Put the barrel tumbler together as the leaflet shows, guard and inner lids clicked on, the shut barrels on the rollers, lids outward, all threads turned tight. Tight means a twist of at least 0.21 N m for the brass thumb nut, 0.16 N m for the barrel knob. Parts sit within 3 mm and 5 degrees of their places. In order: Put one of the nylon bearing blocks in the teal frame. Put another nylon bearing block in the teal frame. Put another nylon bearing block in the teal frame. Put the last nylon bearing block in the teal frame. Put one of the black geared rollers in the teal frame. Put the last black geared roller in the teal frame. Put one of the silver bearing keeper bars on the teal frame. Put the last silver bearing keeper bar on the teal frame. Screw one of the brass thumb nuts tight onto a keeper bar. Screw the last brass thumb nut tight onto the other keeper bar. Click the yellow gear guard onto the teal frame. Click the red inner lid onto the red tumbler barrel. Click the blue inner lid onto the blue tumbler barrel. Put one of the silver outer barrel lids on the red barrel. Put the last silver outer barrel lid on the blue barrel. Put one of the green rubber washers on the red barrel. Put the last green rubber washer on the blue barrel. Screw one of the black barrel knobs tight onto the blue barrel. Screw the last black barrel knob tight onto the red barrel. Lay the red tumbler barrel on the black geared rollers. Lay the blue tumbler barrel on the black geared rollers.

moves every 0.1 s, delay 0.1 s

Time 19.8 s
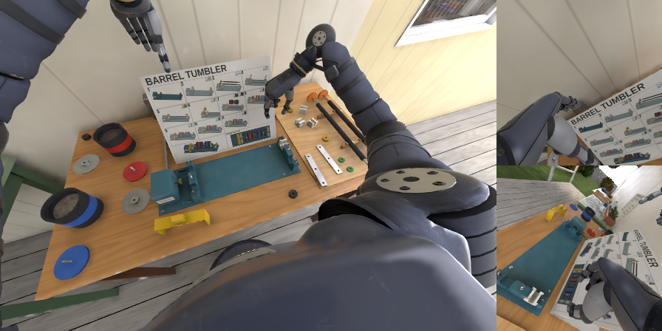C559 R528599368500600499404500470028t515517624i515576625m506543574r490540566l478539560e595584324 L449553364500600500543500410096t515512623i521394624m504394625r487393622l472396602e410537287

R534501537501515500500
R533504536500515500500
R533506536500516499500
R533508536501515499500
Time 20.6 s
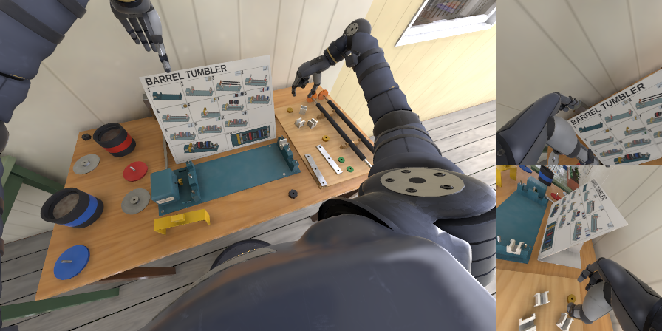C559 R557604400499600499401499516028t515517624i515576625m506543574r490540566l478539560e596578326 L449553364500600500543500410096t515512623i521394624m504394625r487393622l472396602e409537287

R520533524501510499500
R512528514501506499500
R505519506
R501510502501501499500
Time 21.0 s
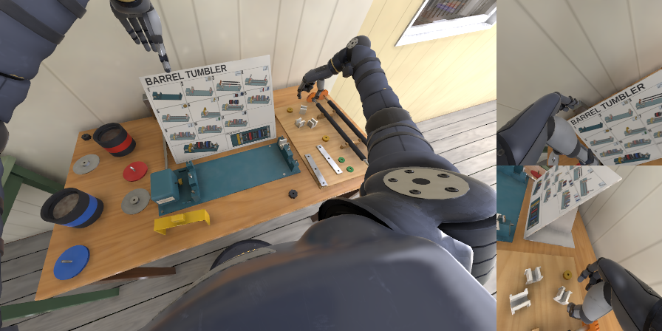C559 R567617410499600499405500530028t515517624i515576625m506543574r490540566l478539560e592579329 L449553364500600500543500410096t515512623i521394624m504394625r487393622l472396602e409537287

hold
hold
R500500500
hold
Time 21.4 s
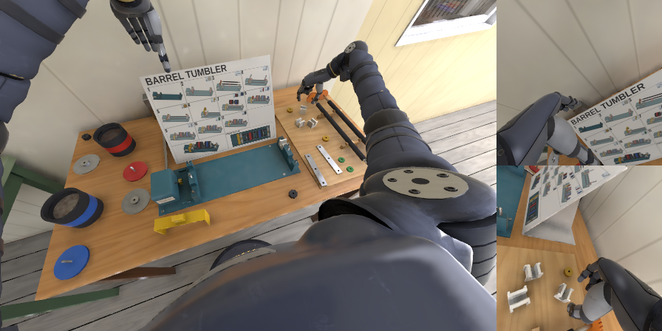C559 R567620410500600500405500531028t515517624i515576625m506543574r490540566l478539560e591579329 L449553364500600500543500410096t515512623i521394624m504394625r487393622l472396602e409537287

hold
R500509499
R500518499
R500520500
R500517500
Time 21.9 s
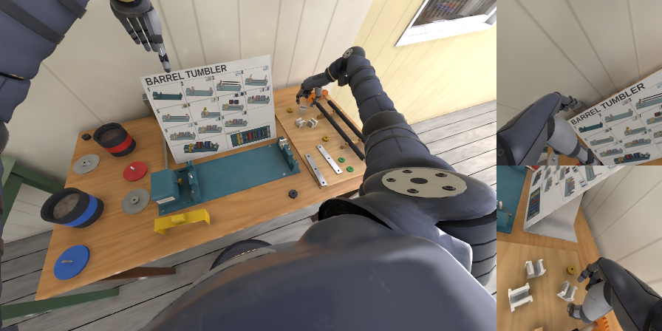C559 R567625410500600500405500531028t515517624i515576625m506543574r490540566l478539560e591581328 L449553364500600500543500410096t515512623i521394624m504394625r487393622l472396602e409537287

R500514500
R500511500
R500507500
R500504500
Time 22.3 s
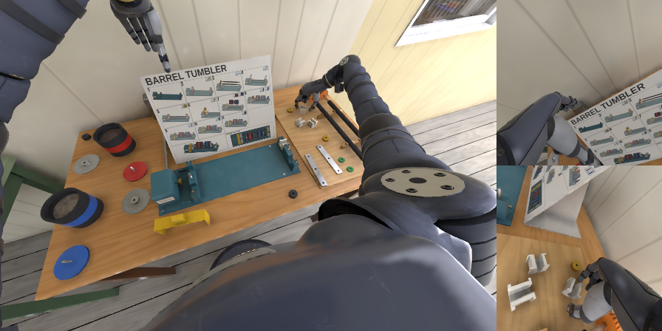C559 R567631410500600500405500531028t515517624i515576625m506543574r490540566l478539560e589583328 L449553364500600500543500410096t515512623i521394624m504394625r487393622l472396602e409537287

hold
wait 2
Rt500505500i500495500
hold
Rt500505500i500495500
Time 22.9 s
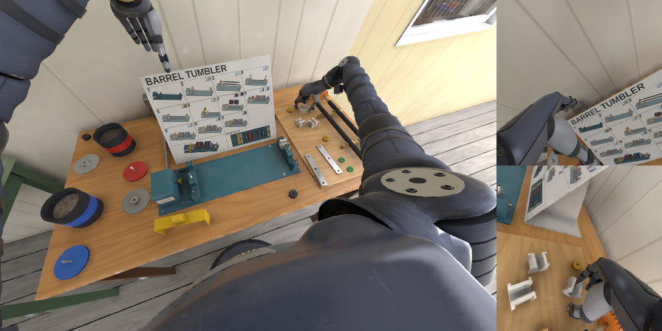C559 R567631410500600500405500531026t515518624i515575625m506543574r490540566l478539560e589583328 L449553364500600500543500410096t515512623i521394624m504394625r487393622l472396602e409537287

Rt500504500i500495500
Rt500504500i500495500
Rt500504500i500495500
Rt500504500i500495500
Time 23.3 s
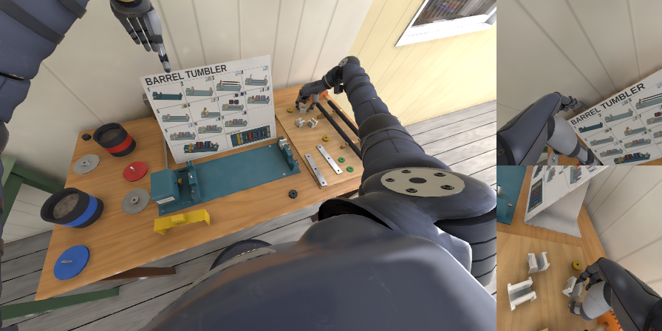C559 R567631410500600500405500531017t515524624i515569625m506543574r490540566l478539560e589583328 L449553364500600500543500410096t515512623i521394624m504394625r487393622l472396602e409537287

Rt500504500i500495500
Rt500501500i500499500
Rt501507498i501493498m500500499r500500499l501500499
Rt501513496i502487496m500500497r500500497l501500497
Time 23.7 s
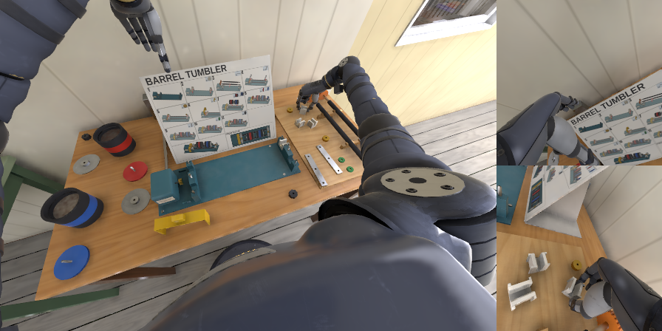C559 R567631410500600500405500531014t515526625i515566626m506543574r490540566l478539560e589583328 L449553364500600500543500410096t515512623i521394624m504394625r487393622l472396602e409537287

Rt501517495i502483494
Rm500500497r500500497l501500497
Rt501517496m500500497r500500497l501501497
Ri503484495m500500497
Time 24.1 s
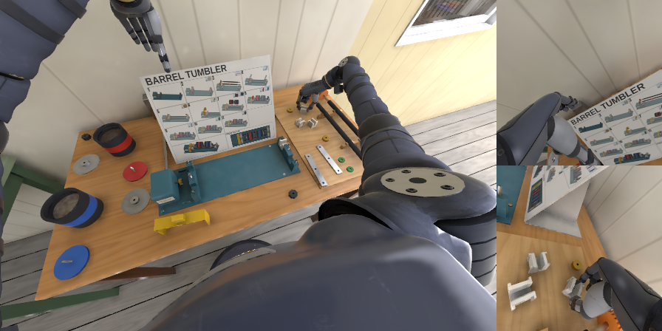C559 R567631410500600500405500531011t515527624i515564625m506544571r490540562l479539556e589583328 L449553364500600500543500410096t515512623i521394624m504394625r487393622l472396602e409537287

Rm500500497r500501497l500500498
Rt502517495m500500497r500501497l500500498
R500493499
R500482499m500500497r500501498l500501498
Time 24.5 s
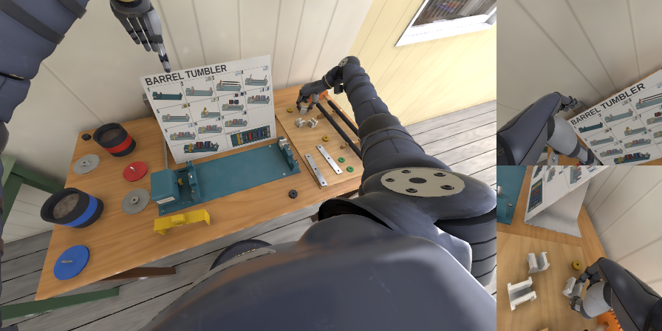C559 R567631410500600500405500531011t515528624i516564625m507544567r490541559l479540553e589583328 L449553364500600500543500410096t515512623i521394624m504394625r487393622l472396602e409537287

R498470494500498501500
R495460485500496502500
R491461472499493502500m500501498r500501499l500501499e524495486
R488469461498490503500
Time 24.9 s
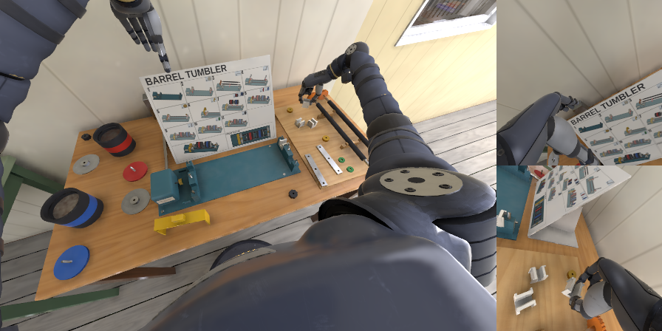C559 R566617406499600500404499527011t515528624i516564625m507544564r490542557l478541552e594581326 L449553364500600500543500410096t515512623i521394624m504394625r487393622l472396602e410537287

R485478454498488504500
R483484452498487505500
R483489450497487505500
R483493449496487505500
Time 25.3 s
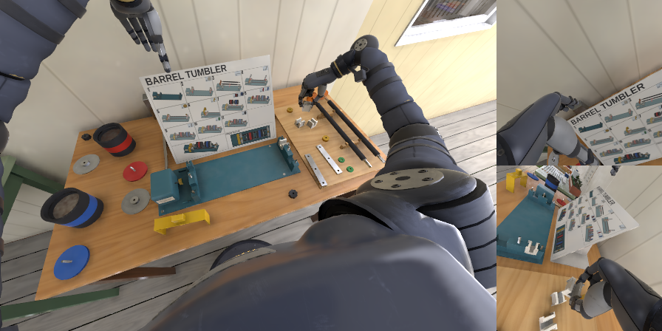C559 R559608386494600498401494509012t515528624i516564625m507545563r490542556l478541551e605581317 L449553364500600500543500409096t515512623i521394624m504394625r487393622l472396602e409537287

R483497449496487505500
R482500449496487505500
R482503450496487504500
R483506450496487504500
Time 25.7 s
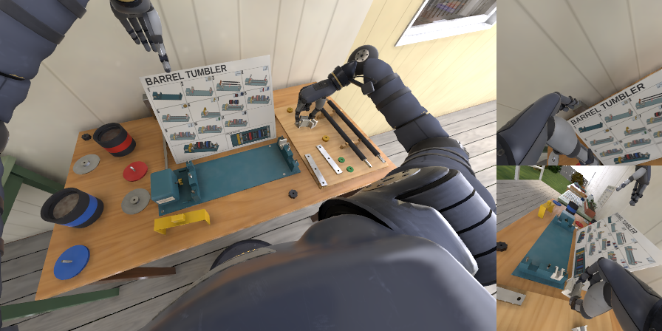C559 R551607364489599491401488490012t515528624i516564625m507545563r490542556l478541551e613582307 L449553364500600500543500409096t515512623i521394624m504394625r487393622l472396602e409537287

R483513451496487504500
R483520454496487504500
R487522465497490503500
R494518481498495501500
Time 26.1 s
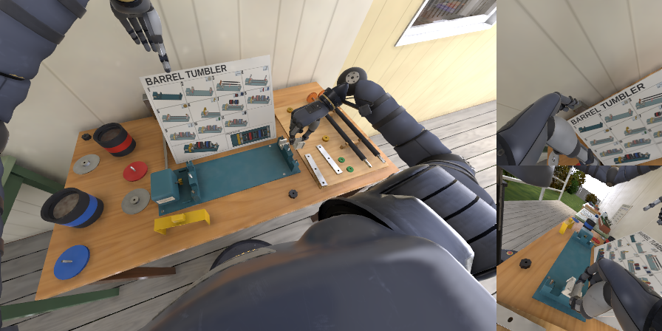C559 R544613343486598484406482472012t515528624i516564625m507545563r490542556l478541551e616586299 L449553364500600500543500410096t515512623i521394624m504394625r487393622l472396602e409537287

R498512493
R499506498
R499502499
hold
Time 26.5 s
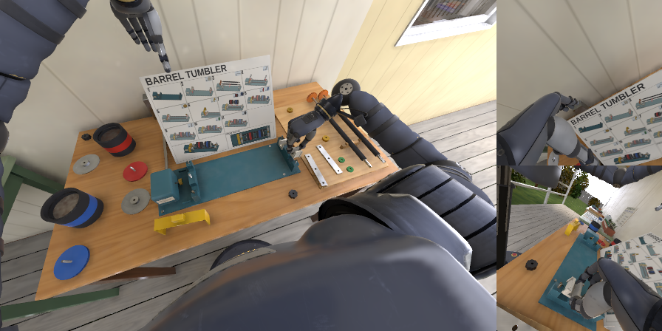C559 R542618340486598483406481470012t515528624i516564625m507545563r490542556l478541551e616589296 L449553364500600500543500410096t515512623i521394624m504394625r487393622l472396602e409537287

R500500500
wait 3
R500504500499500501500
R500507500498499501500
R500507500
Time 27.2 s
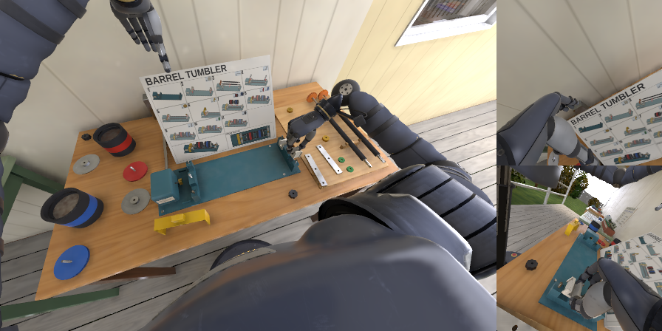C559 R542618340485597482406481470012t515528624i516564625m507545563r490542556l478541551e615590296 L449553364500600500543500410096t515512623i521394624m504394625r487393622l472396602e409537287

R500505500
R500503500
R500501500501500500500
R500500499507501502500e506498491
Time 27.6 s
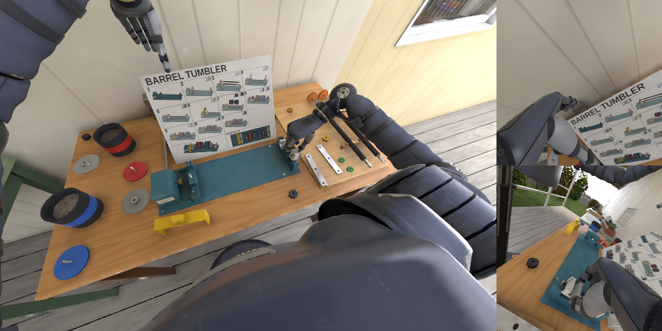C559 R542621340485597481407480470012t515528624i516564625m507545563r490542556l478541551e615591296 L449553364500600500543500410096t515512623i521394624m504394625r487393622l472396602e409537287

R501500497511502504500
R501500497508501503500
R500501498
R498501499
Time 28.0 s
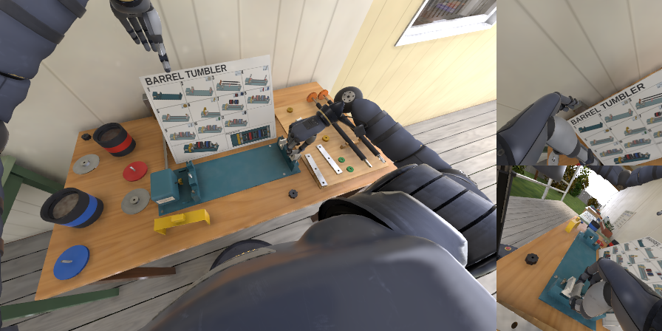C559 R543621340481598492407480469012t516528624i516564625m507545563r490542556l478541551e617591291 L449552364500600500543500410096t515512623i521394624m504394625r487393622l472396602e409537287

R496501499500500499500
R495500499502500495500
R496500498504500491500
R496501498504500489500
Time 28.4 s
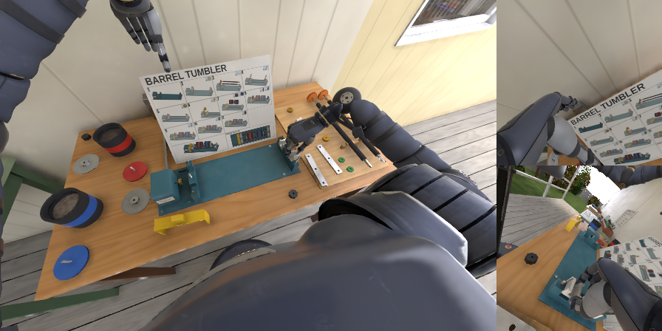C559 R541621339485599493406483469012t516527624i516564625m507545563r490542556l478541551e617590291 L449553364500600500543500410096t515512623i521394624m504394625r487393622l472396602e409537287

R496502499504500489500t503518494r500501499
R497503499502500493500
R499504499
R501506499
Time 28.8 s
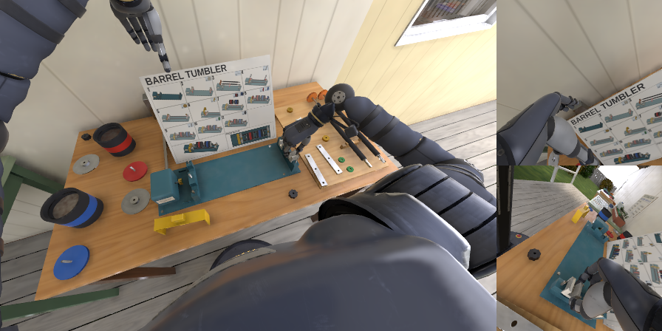C559 R541622339499600499405499468012t516527624i516563625m507545563r490543556l478541551e618586296 L449553364500600500543500410096t515512623i521394624m504394625r487393622l472396602e410537287

R501507499
R500508500
R500507500
R500504499
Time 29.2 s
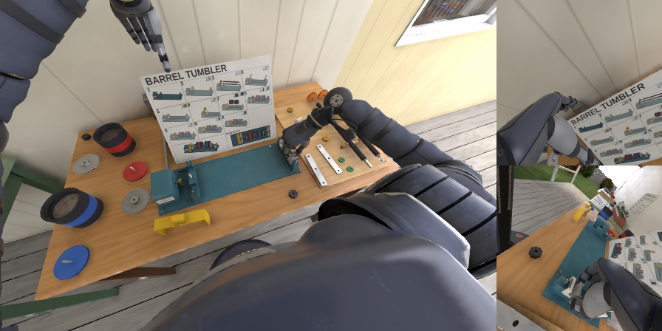C559 R541625339499600498405499468012t516527624i516564625m507545563r490543556l478541551e617587295 L449553364500600500543500410096t515512623i521394624m504394625r487393622l472396602e410537287

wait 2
Rt502513497i501488497
Rt500504499i500496499
R500500500t500499500i500501500
Rt500498500i500502500
Rt501497500i501503500
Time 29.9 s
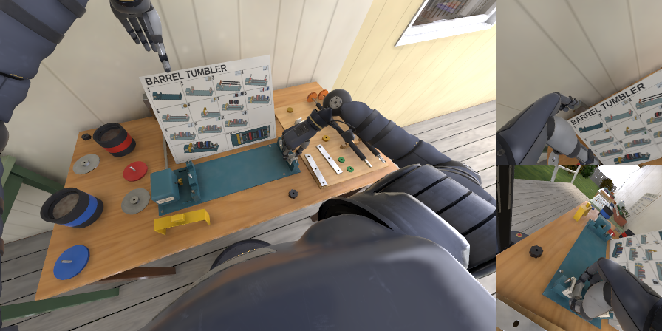C559 R541626339499600498405499468014t515526624i515566625m507545563r490543556l478541551e617587295 L449553364500600500543500410096t515512623i521394624m504394625r487393622l472396602e409537287

Rt501496500i501504500
Rt500492500i500509500m500499505r500498504l500500503
Rt499494500m500498507r500499503l500499503
Rm500498507r500498507l501498506
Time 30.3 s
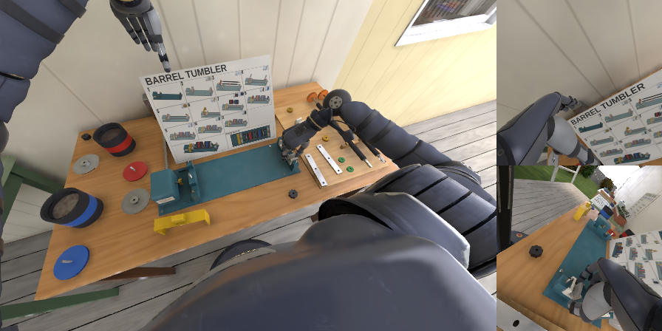C559 R541626339499600498405499468023t516520624i516573625m507544566r490542558l478541552e617587294 L449553364500600500543500410096t515512623i521394624m504394625r487393622l472396602e409537287

Ri499502500m500500506r500499504l500499504
Rr500500504l500500503
Rm500501503r500500502l500500502
Rr500500503
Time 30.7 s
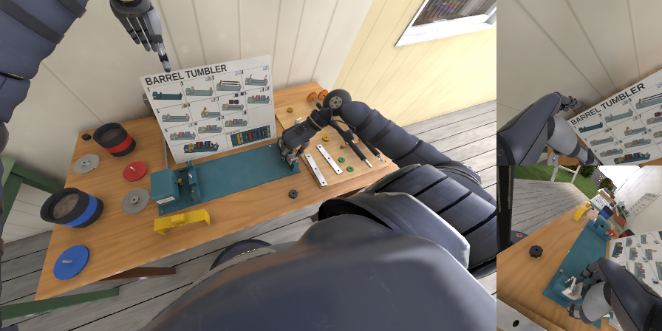C559 R541626339499600498405499468027t515518624i515576625m507543573r490541563l478540558e617587295 L449553364500600500543500410096t515512623i521394624m504394625r487393622l472396602e410537287

R500499500r499500503
R500497500r499499504l501500501
R500487500
R501475501500501500500r500499501
R506467508500507500500r500500499l500499501
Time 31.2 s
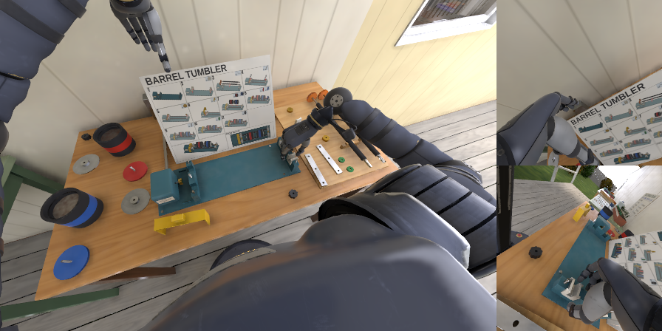C559 R541624339499600498405499468027t515517624i515576625m507543574r490540567l479540559e617586295 L449553364500600500543500410096t515512623i521394624m504394625r487393622l472396602e409537287

R513465518500514500500
R520472528500521500500
R525481536500527499500
R527489541500530499500
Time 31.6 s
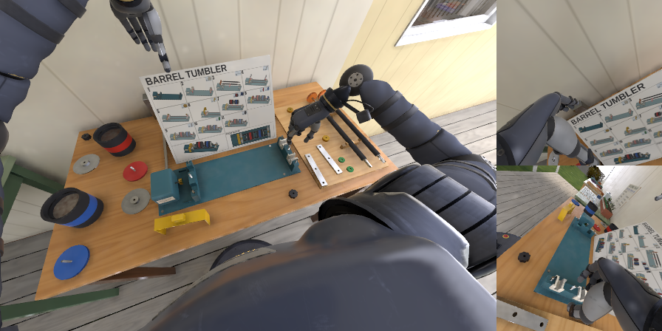C559 R547610346499600499401499488027t515517624i515576625m507543574r490540567l478539560e620581295 L449553364500600500543500410096t515512623i521394624m504394625r487393622l472396602e410537287

R528494542500531500500
R528499542501532500500
R528502542501532499500
R528507541500531499500
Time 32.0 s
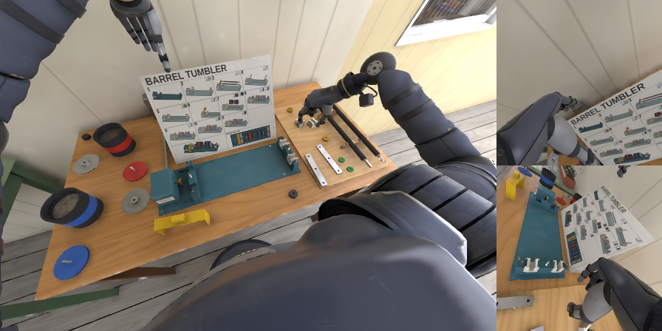C559 R559607364498600499406499534027t515517624i515576625m507543574r490540567l478539560e621581294 L449553364500600500543500410096t515512623i521394624m504394625r487393622l472396602e409537287

R527511540500530499500
R525520538501528499500
R521526533501524499500
R513523520501515499500
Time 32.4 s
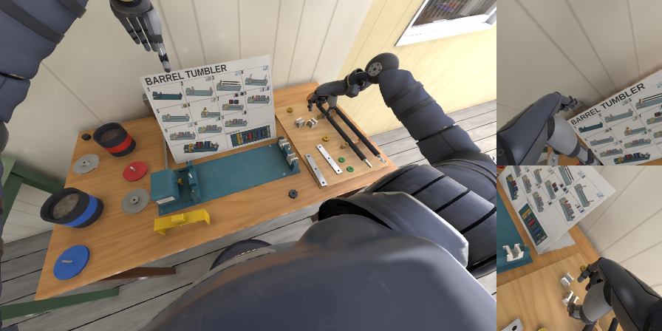C559 R571612382499600499430500572027t515517624i515576625m507543574r490540567l478539560e620580296 L449553364500600500543500410096t515512623i521394624m504394625r487393622l472396602e409537287

R505516508501507499500e499502500
R501510502
hold
hold
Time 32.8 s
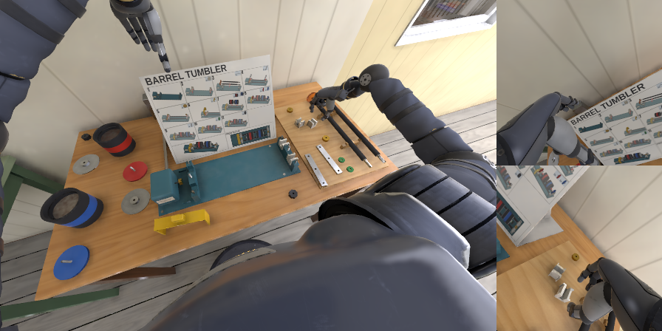C559 R574619387499600500442500581027t515517624i515576625m507543574r490540567l478539560e619581296 L449553364500600500543500410096t515512623i521394624m504394625r487393622l472396602e409537287

hold
R500510500500501500500
R499519500
R499520499
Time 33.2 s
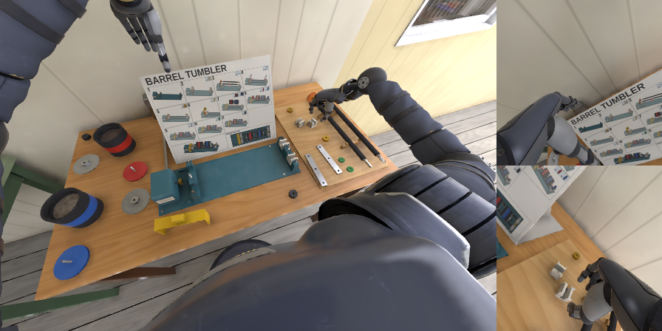C559 R574623388499600500442500582027t515517624i515576625m507543574r490540567l478539560e619582296 L449553364500600500543500410096t515512623i521394624m504394625r487393622l472396602e410537287

R500517500
R500515500500500499500
R500512500
R500507500
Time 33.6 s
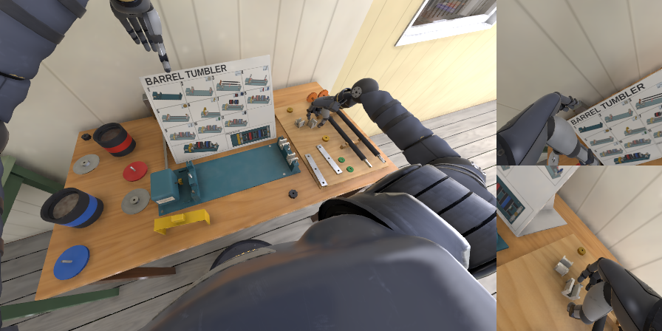C559 R574630388500600500442500582027t515517624i515576625m507543574r490540567l478539560e618585295 L449553364500600500543500410096t515512623i521394624m504394625r487393622l472396602e409537287

R500503499
hold
R500500500
hold
hold
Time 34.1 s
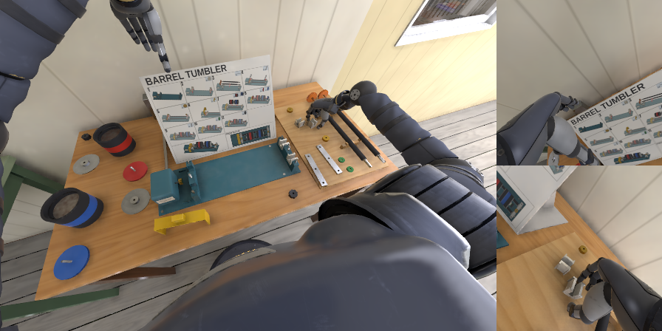C559 R574631388500600500442500582027t515517624i515576625m507543574r490540567l478539560e618586295 L449553364500600500543500410096t515512623i521394624m504394625r487393622l472396602e409537287

Rt500504500i500496500
Rt500505500i500495500
Ri500495500
Rt500504500i500495500
Ri500495500
